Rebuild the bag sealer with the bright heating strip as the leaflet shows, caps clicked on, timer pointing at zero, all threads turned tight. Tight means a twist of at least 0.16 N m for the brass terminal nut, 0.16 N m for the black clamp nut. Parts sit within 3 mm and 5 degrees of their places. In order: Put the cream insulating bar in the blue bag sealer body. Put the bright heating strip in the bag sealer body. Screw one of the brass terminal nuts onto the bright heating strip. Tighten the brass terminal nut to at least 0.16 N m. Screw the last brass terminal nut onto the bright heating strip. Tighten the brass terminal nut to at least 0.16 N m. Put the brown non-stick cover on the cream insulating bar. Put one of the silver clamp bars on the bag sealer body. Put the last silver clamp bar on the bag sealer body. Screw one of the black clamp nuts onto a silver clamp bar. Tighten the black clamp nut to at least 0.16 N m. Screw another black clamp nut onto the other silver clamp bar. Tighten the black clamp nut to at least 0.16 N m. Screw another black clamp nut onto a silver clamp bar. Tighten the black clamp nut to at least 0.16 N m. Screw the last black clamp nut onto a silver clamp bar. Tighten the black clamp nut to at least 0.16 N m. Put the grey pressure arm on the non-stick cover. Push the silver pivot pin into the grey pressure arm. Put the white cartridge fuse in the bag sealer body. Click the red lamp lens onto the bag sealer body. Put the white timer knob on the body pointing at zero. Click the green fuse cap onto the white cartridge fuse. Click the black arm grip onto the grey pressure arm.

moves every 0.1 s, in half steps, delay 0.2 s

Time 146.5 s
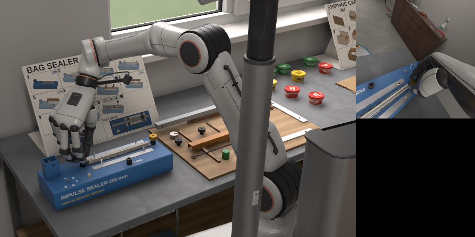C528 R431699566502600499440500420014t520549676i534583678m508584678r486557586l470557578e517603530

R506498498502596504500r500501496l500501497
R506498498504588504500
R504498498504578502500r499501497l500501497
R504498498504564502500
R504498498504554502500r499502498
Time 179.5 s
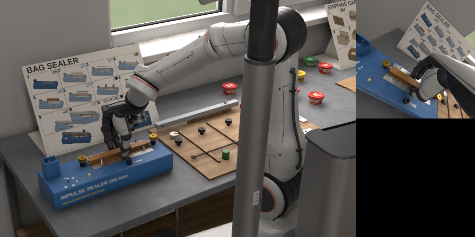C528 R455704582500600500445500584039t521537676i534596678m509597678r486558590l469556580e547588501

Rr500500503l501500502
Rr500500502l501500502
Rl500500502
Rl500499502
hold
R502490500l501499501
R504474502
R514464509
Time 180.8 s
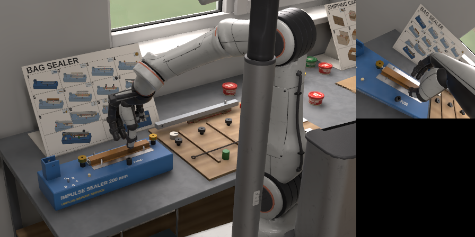C528 R461696587500600500445500584039t521537677i534596678m509597678r486557594l470555584e552588498

hold
hold
hold
hold
Rt500494501i499508502m499495496
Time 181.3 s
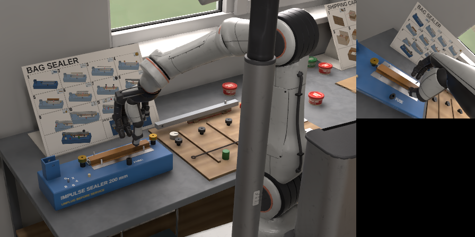C528 R463696588500600500445500584039t521537677i534596678m509597678r486557594l470555584e552588498

Rt500479503i496524503m498477480
Rt501466502i493538501m499469457
Rt501456498i490540497m501473442
Ri492524496m502488451
Rt500481496i495514496m501496477
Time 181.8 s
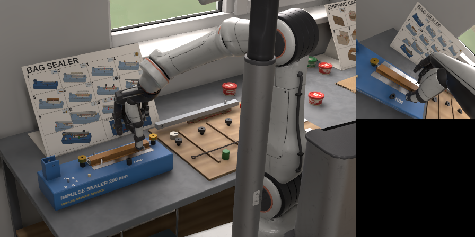C528 R463696588500600500445500584085t522496678i525641679m508562624r486557594l470555584e552588498

Rm500499491
Rm500500496
hold
hold
hold
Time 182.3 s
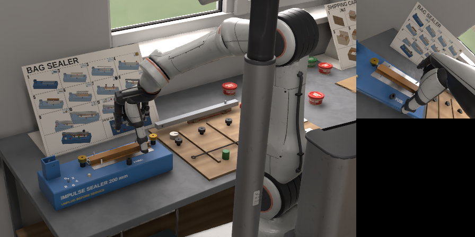C528 R463696588500600500445500584099t521484675i522647677m509561606r486557594l470555584e552588498

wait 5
R504498502t500503501i499499500
R519500511500506500500t500512501i499493501
R537500524500512500500t500517502i499488501
R558502539500518502500t500514501i500492500
R575502552500524502500t500512500i500494499
R583502556500528502500t500511500i500493499
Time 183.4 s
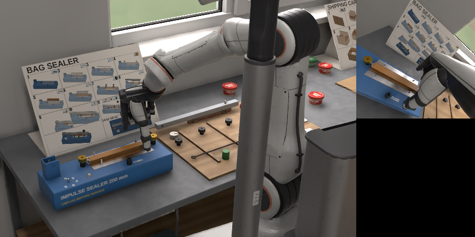C528 R473697595499600499455500589075t521501677i521633679m509561606r486557594l470555584e553588497

R585502558500528502500t500511500i500490500
R587502560500530502500t500511500i500490500
R587502560502530500500t500509500i500490500
R587502560502528500500t500508498i500490500
R587502560502528500500t500508493i500490494
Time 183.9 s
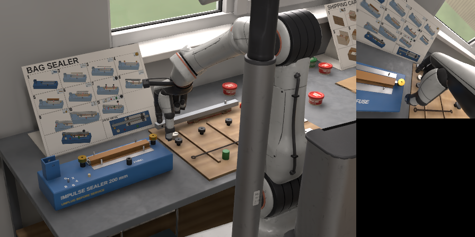C528 R495698610496600499480500598052t522517677i521619678m509561606r486557594l470555584e553588498

R587502560502528500500t500509485i500489486
R585502558502528500500t501508485i502488479
R587502560502528500500t500503492i502490484
R585502558502528500500t501505491i502490492
R587502560504528500500t502510494i501497499
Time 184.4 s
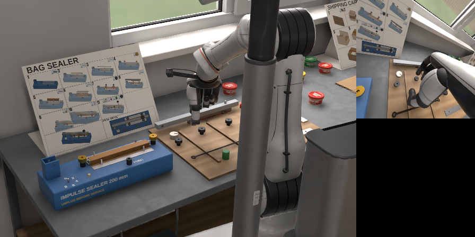C528 R515699625493600500503500600031t522529661i523601658m509561606r486557594l470555584e552588504

R587502560504528500500t502511494i501495500
R587502560502528500500t499499500i500499499m500500499
R585500558502528498500t499498500i500496498m500500496r500500497l500501498
R587500558504530498500t500497500i500498500m500501500r500500501l500500501
R585502558504530500500t501505499r500500501l500500501
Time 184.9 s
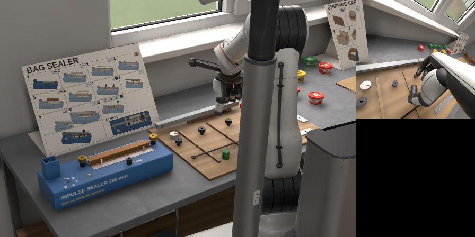C528 R541700643492600503531500595022t523535656i524594655m509561604r486557592l470556583e552590515

R585502558504532500500t501505498i500499500m500500501r500500501l501500500
R583502556504532500500t501504499i500499500m500500501l501500500
R579500554504528500500i500498499m500499500
R575502552504522498500t500503499i500496499m500500497r500500497l500500498
R577504552504520498500t500500501i500500501m500501500r500500501l500500501
